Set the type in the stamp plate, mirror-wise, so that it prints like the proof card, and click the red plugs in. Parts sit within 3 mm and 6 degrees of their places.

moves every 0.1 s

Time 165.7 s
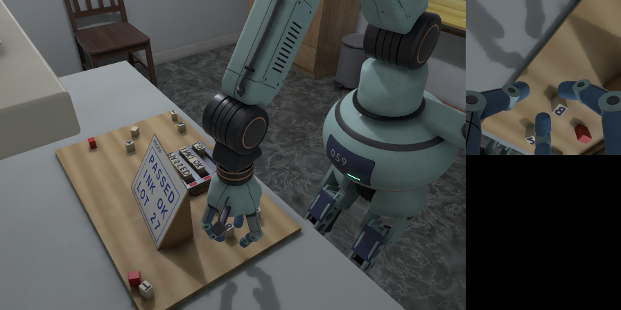C539 R501636361500600502429498570035t500475647i522513647m478512646e543507401

R450503458499496500500
R447504464498496500500
R448504471498497500500
R455503477499498500500
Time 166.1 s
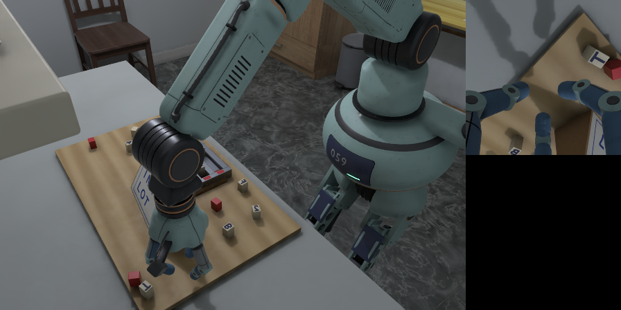C539 R480638346501600501425500567035t500475647i522513647m478512646e533523393

R463503483499498501500
R470503488
R479503491499499501500
R487504495
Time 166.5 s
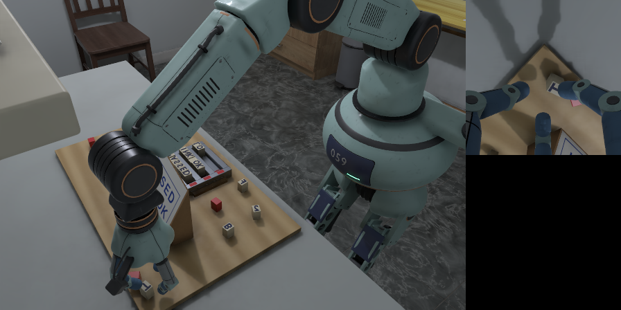C539 R468639341500600500424500565035t500475647i522513647m478512646e527535391

R494504498
hold
hold
hold
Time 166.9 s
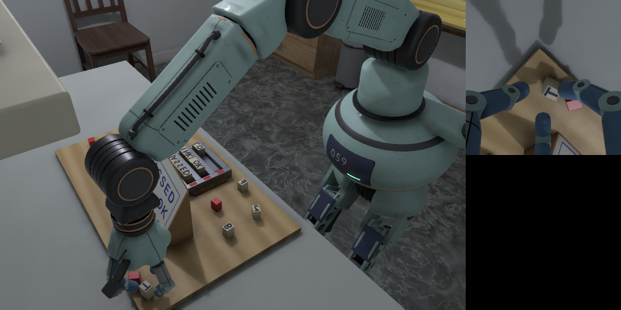C539 R467640340500600500424500565035t500475647i522513647m478512646e526537390

R499505499500499500500
R498510498500498500500
R498511499
R500509500500499500500
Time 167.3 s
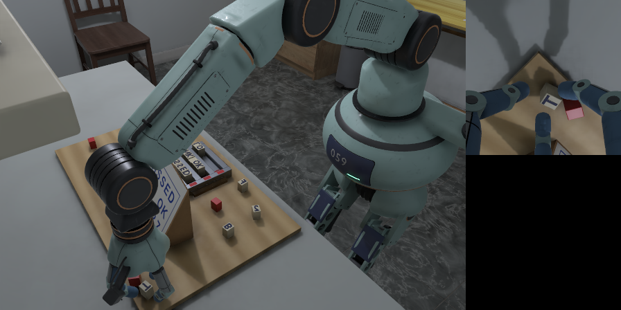C539 R467643340500600500423500564035t500475647i522513647m478512646e525540390

R500505500
hold
hold
hold
Rt500512500i490494500m509495501
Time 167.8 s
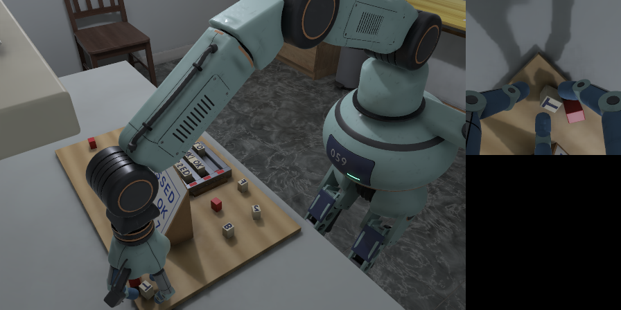C539 R467644340500600500423500563035t500475647i522513647m478512646e525541389

hold
Rt500512500i489493500m510494500
Rt500503499i496498498m504498498
Rt500504498i493496496m507497496
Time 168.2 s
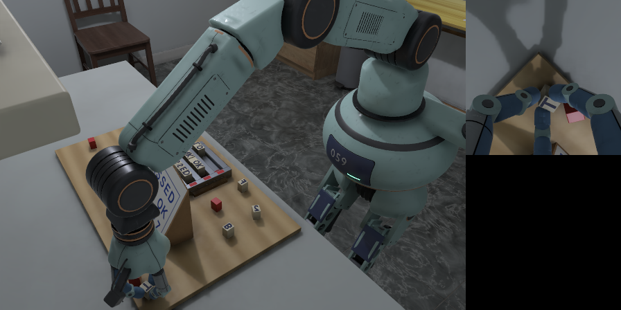C539 R467644340500600500423500563014t500487646i514507647m485507647e525541389

Rt500506496i489495493m511495493
Rt500508496i487494493m513494493
hold
Rt500504498
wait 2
R500499500m513496494
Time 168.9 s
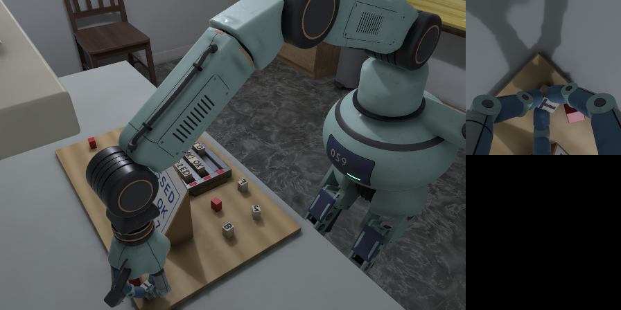C539 R467644340500600500423500563010t500490644i513505645m486506645e525541389

R501494501500503500500
R502488502500508500500
R504487504501515500500
R506492506502523500500
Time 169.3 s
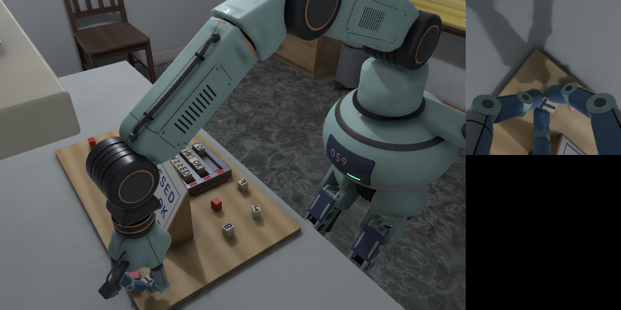C539 R468640341500600500431500572010t500490644i513505645m486506645e526537390

R507496507502530501500
R508499508502534501500
R508502507502533501500
R507505506502529501500
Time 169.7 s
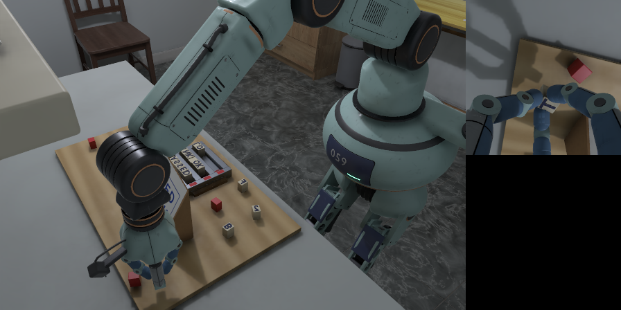C539 R471640344499600504472496596010t500490644i513505645m486506645e527533391

R505508505502523501500
R504512504501515500500
R502513502500508500500
R500508500m513497494
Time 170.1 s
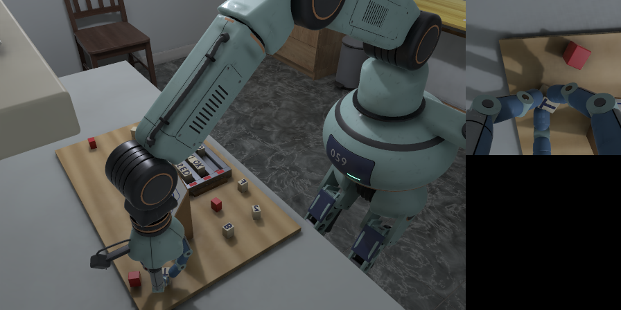C539 R472644346500600505497495600010t500490644i513505645m486506645e527535390

R500503500i487496494
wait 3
Rt500502499i493498497m507498497
Rt500499500i499500500m501500500
R500501500t500498500i502501500m498501500
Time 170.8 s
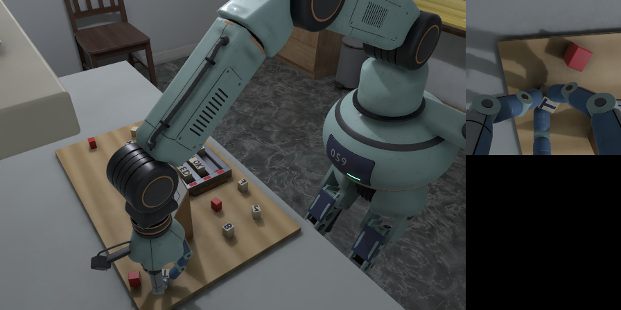C539 R472645346500600505497495600012t500489645i514506646m485506646e527535390

Rt500496500i503502500m496502500
Rt500488501i508506500m491506500
Rt500487501i509508500m491507500
Rt500490502i506505501m495505501
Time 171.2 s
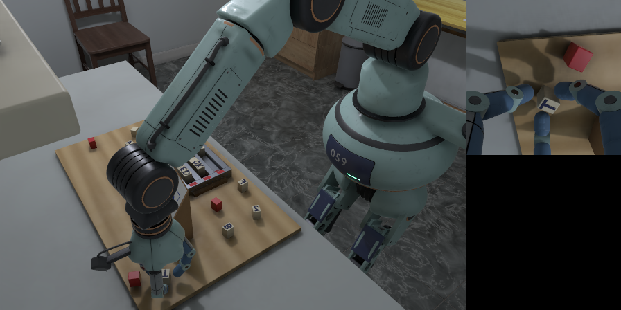C539 R472645346500600505497495600032t500478645i521511646m478512646e527535390

Rt500495501m499502501
R500497500
R500492500i499500500
R500490500500496500500
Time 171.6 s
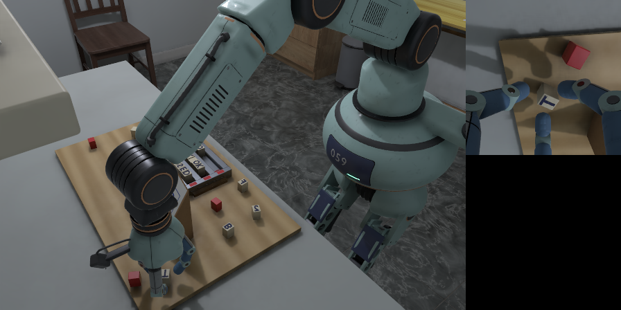C539 R472643346500600505496495600035t500475646i523513647m478512647e527534391

R501490500500489499500
R501492501500480499500
R501494501499471499500
R501495501499462498500
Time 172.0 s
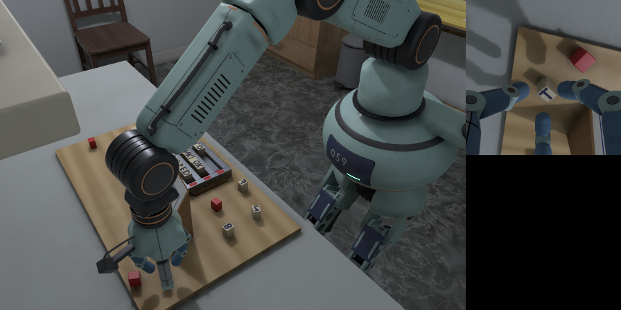C539 R473640346500600504461496592035t500475646i522513647m478512647e528531392

R502496502499456498500
R502497502499453499500
R502497502499452499500
R502497502499456499500
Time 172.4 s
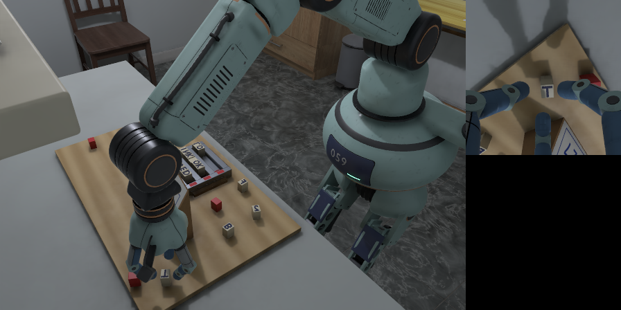C539 R474638347499600502410499544035t500475646i522513647m478512647e529529393

R502499502499463499500
R501500501499470499500
R501501501499475500500
R501502501499482500500
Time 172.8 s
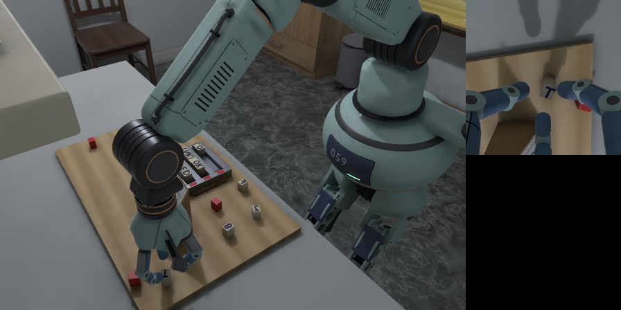C539 R474638347500600500400500506035t500475646i522513647m478512647e529527394

R500504500500491500500
R500504500500496500500
R500502500
hold
hold
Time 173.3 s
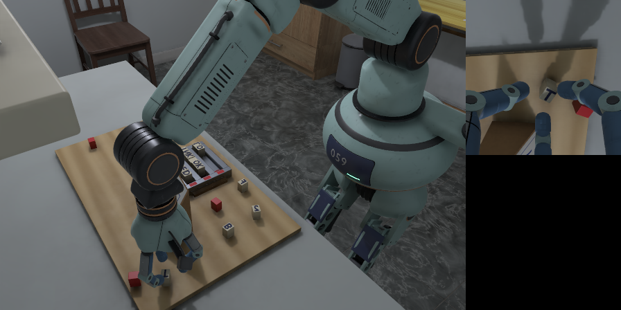C539 R474640347500600500400500496035t500475646i522513647m478512647e529528394

R501506501
R502511502500500499500
R501512502
R500510500
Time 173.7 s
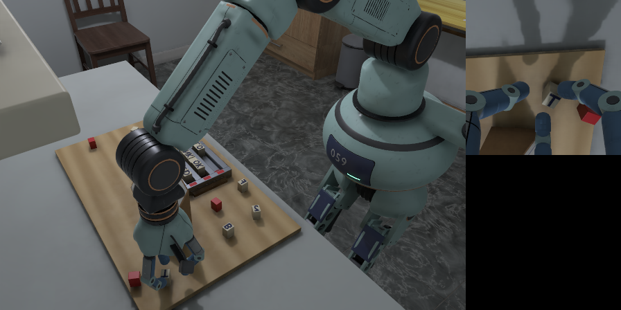C539 R475643348501600500400501497035t500475646i522513647m478512647e528530393

R500505499
hold
hold
Rt500505500i495497500m505497500
Rt500511500i490494500m511494500
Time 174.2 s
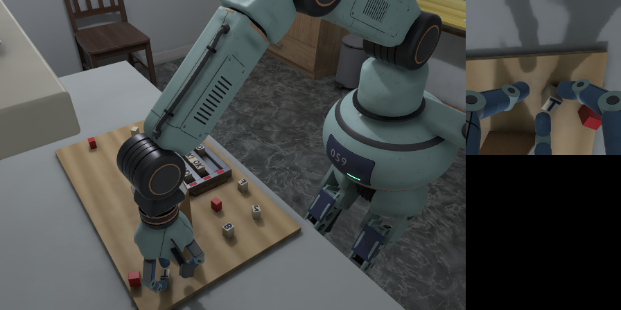C539 R475645348500600500400500497033t500476646i522512647m478512647e528530393

Rt500511500i490494500
Rt500501500i497499499m503499499
Rt500501498i494498496m505498496
Rt500504497i490496494m510496494
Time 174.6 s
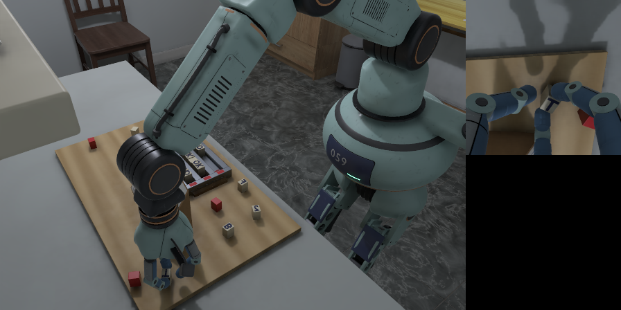C539 R475645348500600500400500497020t500483646i517508647m484508647e528530393

Rt500507496i487494493m512494493
Ri488495494m512495494
hold
hold
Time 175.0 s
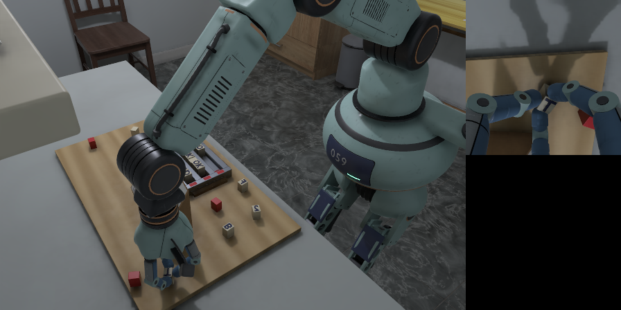C539 R475645348500600500400500497013t500489642i516505645m484504645e528530393

hold
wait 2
R500498500
R501496501500500501500
R507491503500501501500
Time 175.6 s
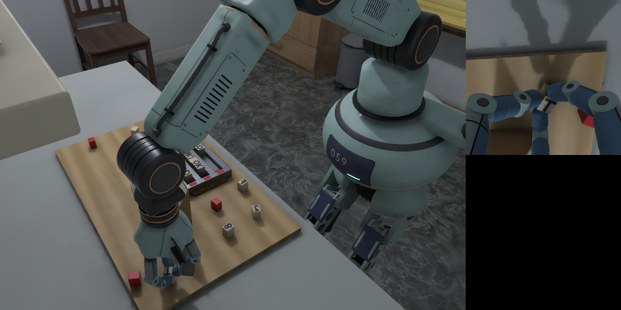C539 R475644348500600500400500497013t500489642i516505645m484504645e528529393

R515487505500502500500
R528487510501505500500
R538489515501507500500
R545490522501509500500
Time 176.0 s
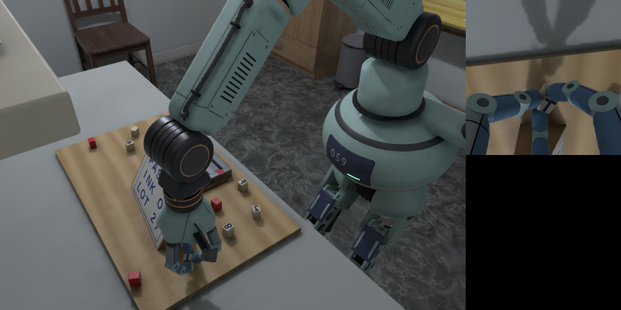C539 R486639352499600501400499503013t500489642i516505645m484504645e535519396

R548491531501512500500
R542492541501515500500
R532492548500518500500
R515493555501519500500
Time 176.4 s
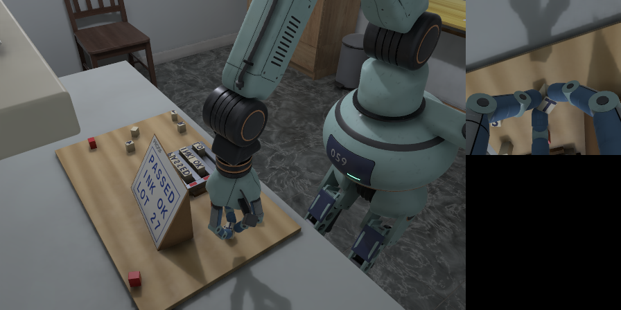C539 R504635370498600501403498525013t500489642i516505645m485504645e545504405

R499494558501519500500
R486495558501519500500
R478495557501518500500
R473496555502517501500
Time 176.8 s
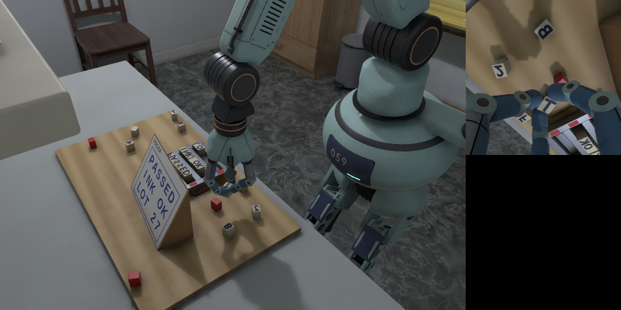C539 R500633395498600502414498551013t500489642i516505645m485504645e544498417

R472497555502517501500
R473498554501516501500
R476499554501516501500
R483502547501515502500
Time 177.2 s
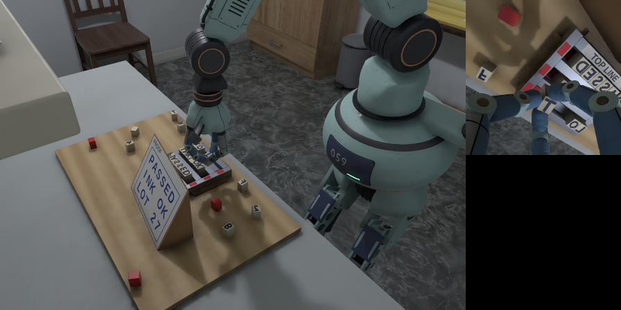C539 R488632419498600503430496571013t500489642i516505645m485504645e539498427

R490505540501513502500
R495510530501509501500
R499514519501506500500
R500512509
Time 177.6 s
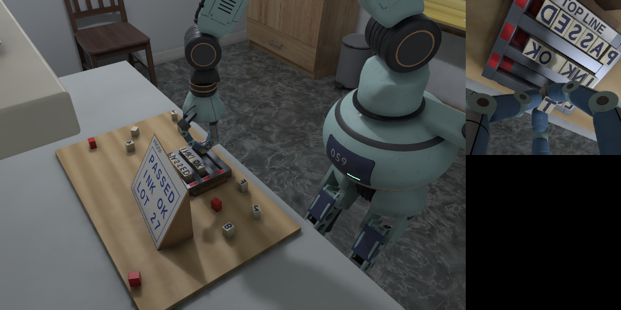C539 R486636432497600504442495581013t500489642i516505645m485504645e535501432

R500509502
R500505500501500501500
hold
hold
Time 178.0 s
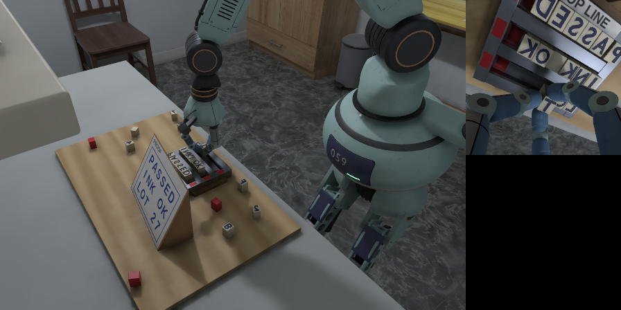C539 R486638433497600505442494582013t500489642i516505645m485504645e533502432

hold
R499502500
R499504500499499500500
R499504500
